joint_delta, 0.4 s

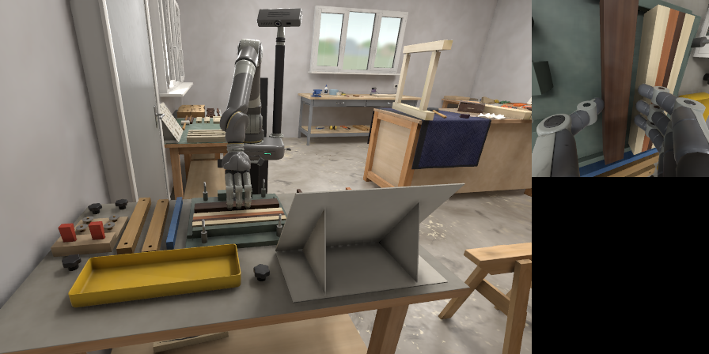R joints -1 26 -9 108 9 34 -37, 664 -45 903, 33 4 -94, 93 13 34, 54, tips 0 -40 175, 30 37 178, 0 37 178, -30 37 178. Torso joints 684. Base. Camera 1546 -4 1353, -93 6 -37, 5 100 3

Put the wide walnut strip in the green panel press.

R495531499449492521507500t500500501i500500500m500500500r500500500 B500500500
